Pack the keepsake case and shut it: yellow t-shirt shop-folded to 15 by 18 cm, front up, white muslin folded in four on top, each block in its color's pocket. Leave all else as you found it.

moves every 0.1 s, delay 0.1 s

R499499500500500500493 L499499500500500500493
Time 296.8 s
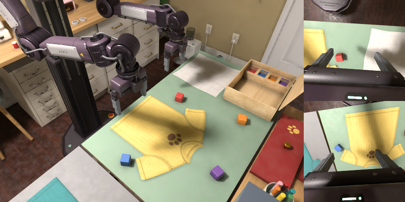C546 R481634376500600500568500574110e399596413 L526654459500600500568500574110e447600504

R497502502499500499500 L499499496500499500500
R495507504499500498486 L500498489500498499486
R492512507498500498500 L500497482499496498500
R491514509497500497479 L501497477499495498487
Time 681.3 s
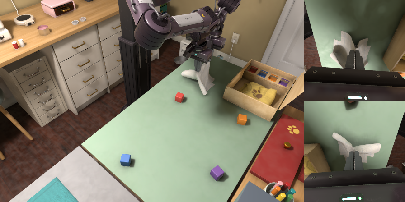C546 R554661458512599508423504563002e498576399 L570661477494599487577496437003e616567542

R502485501 L503485501
R503485501e509485498 L503485501499500499500e502489501
R503485501e511480497 L503486501
R503485500499500499500e509482498 L503486500500500499500
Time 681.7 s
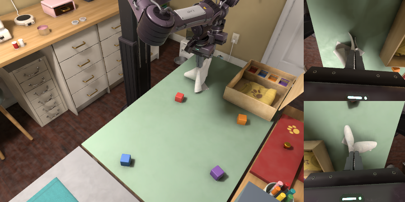C546 R556655458513599507423505563002e500572398 L572655477495599485577494437003e617563543

R502487500e507484498 L503486500500500499500
R502488500e507486500 L503488501
R502490501e505489499 L503490500499500499500
R501493501e504492500 L502493500
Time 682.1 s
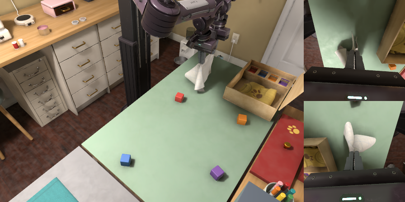C546 R558649458514599507423506563002e504565397 L574649477496599485577494437003e618560544

R501495500499500499500 L500496501
L499497501
hold
hold
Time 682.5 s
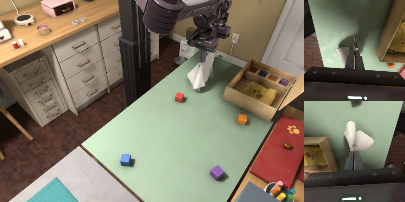C546 R558648458514599506423507563002e505563397 L574648477496599484577493437003e618558545

hold
hold
hold
hold
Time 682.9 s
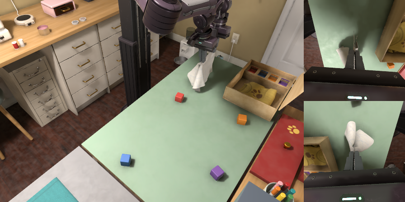C546 R558648458514599506423507563002e505563397 L574648477496599485577493437003e618558545

hold
hold
hold
hold
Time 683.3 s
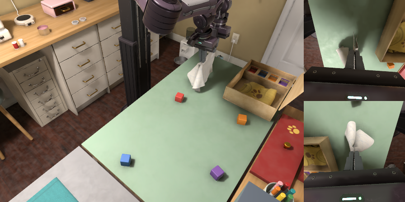C546 R558648458514599506423507563002e505563397 L574648477496599485577493437003e618558545

R501499498 L502500498
R504499496500501500500 L505500496
R507500494 L507500495500501499500
R508500494 L509500493
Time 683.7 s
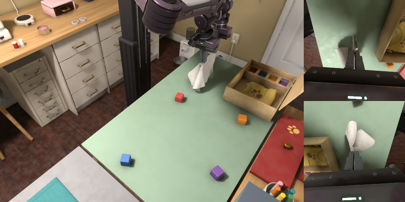C546 R560648456514599506423507564002e505563397 L576648476497599485577493437003e618558544

R509500493499500499500 L511500492
R511500492499501499500 L511499492499501499500
R511500492499501499500 L511500492
R510500492499501499500 L512500492499501499500
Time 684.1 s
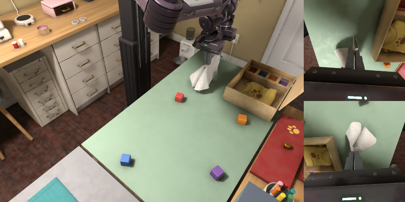C546 R564648453515599505424508564002e505563397 L580648472497599484576492435003e618558544

R510501492499501499500 L511500492
R509501492499501499500 L510500492499501499500
R508501494 L509501493
R507501495499501499500 L508501495499501499500
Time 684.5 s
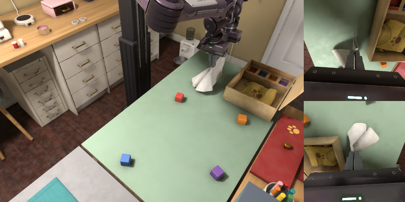C546 R569649449516599504425510565002e506562397 L586649468498599483575490435003e618558543

R505502496 L506502496
R504503498500501499500 L506504497500501499500
R504505498 L505505498500501499500
R504506497499501499500 L504506498499501499500
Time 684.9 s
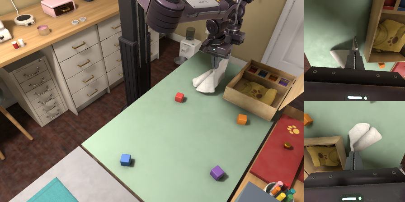C546 R572650448517598503426511566002e507563398 L589650466499598483574489433003e618558543

R502507498 L503507498
R501508500 L502508500
R499508502 L499509502499500499500
R496508504499501499500 L496509504e499503499
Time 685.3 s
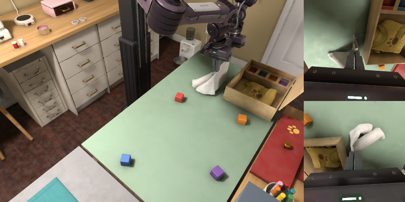C546 R573654447518598502426512567002e507565399 L590654466499598482573488433003e618560542

R494509506 L494509506e500501500
R492510508 L492509507
R491510509 L491510509500500499500
R490510509499500499500 L491510510499500499500
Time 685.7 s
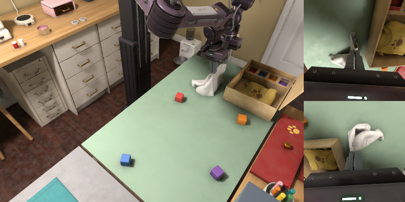C546 R571658450519598501427513567002e508567399 L588658468500598481573487433003e618561543

R490510509 L490509510499500499500
R490509510 L490509510
R489509510500500499500 L489510510
R488510510499500499500e501504502 L489509510499500499500
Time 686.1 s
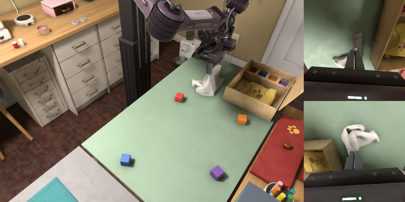C546 R567663454520598500427514567002e507570400 L584663472501598480573486433003e617564545

R488510510 L489509511
R489509510 L489510511
R489510510500500499500 L490510511
R490510510 L490510510499500499500
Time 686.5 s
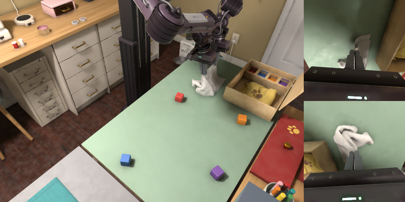C546 R562667458520598500427515567002e507573401 L579667477502598479573484433003e617567547

R490510509499500499500 L490511510
R490510509 L490511509
R490511509 L491510509500500499500
R491510508499500499500 L491510509
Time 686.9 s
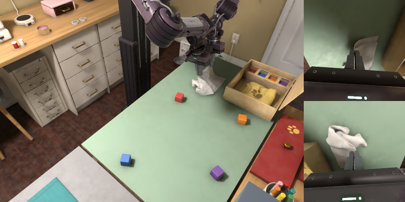C546 R558672462521598499427517567002e507577403 L575672481503598478573483434003e616570549

R491510508 L491510508499500499500
R491510508 L492509508
R491510507 L491510508
R492509507499500499500 L492510507e499504499
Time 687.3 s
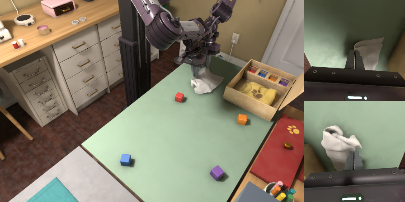C546 R555677466522597498428518567002e507580404 L572677484504597478573482434003e615573550

R493508506 L493508506499500499500e499503499
R494507505 L495507505
R495506504499500499500 L495506505
R495505504 L495505504500500499500
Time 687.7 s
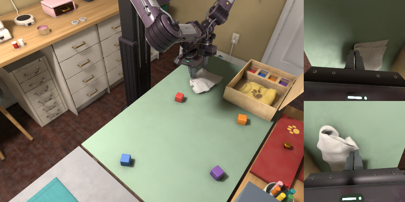C546 R552681468523597497428519566002e507583406 L569681487504597477573481434003e614575551

R495504503 L496504503499500499500
R496504502 L496504503499500499500
R497503502499500499500
R498502502 L498501502
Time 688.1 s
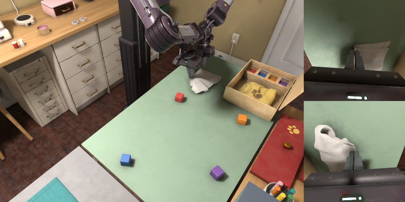C546 R551683469524597496428520566002e506585407 L568683488505597476572480434003e614577551

L499501501
hold
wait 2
R499499500500500500512 L499499500500500500511
Re502497499
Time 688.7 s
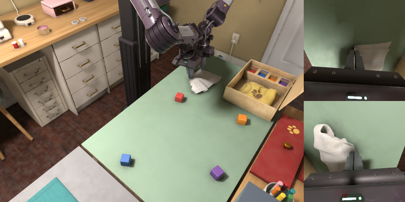C546 R551683470524597496428521566002e507585407 L568683488505597476572480434003e613577551

hold
hold
hold
hold
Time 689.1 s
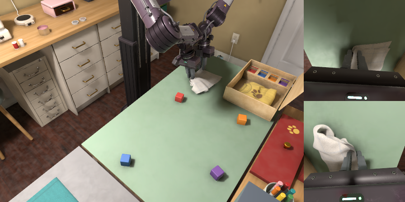C546 R551683470524597496428521566014e507585407 L568683488505597476572480434014e613577551

R499500500500500500508 L499499500500500499508
R499499500
hold
L499499501
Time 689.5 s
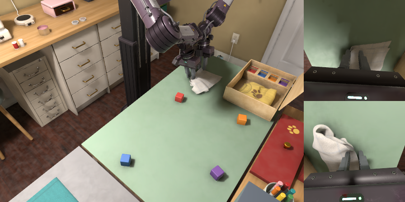C546 R551683470524597496428521566022e507585407 L568683488506597476572479434022e613577551

hold
hold
R499498501 L499498500
R498496501 L498495501
R497493502 L497493502
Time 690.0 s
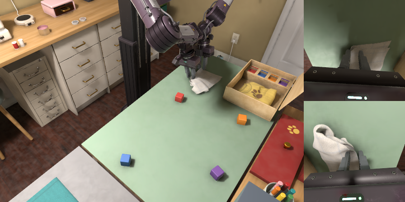C546 R551682470524597496428521566022e507585407 L568682488506597476572479434022e613577551

R497490502 L497491503
R496489502 L497489503
R496489502 L497488503
R496489502 L497488502
